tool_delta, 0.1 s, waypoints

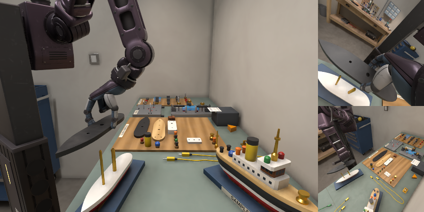R -150 166 457, -5 99 -11, -97 -2 25, 49, tips 14 8 105, 21 70 105, 5 70 105, -9 36 47, -18 35 43. Base. Camera 357, 0 26 97, 100 1 0

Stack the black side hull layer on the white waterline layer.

R500500507500500500486t503533492i498483497m499484496r500500500l500500500 B500500500
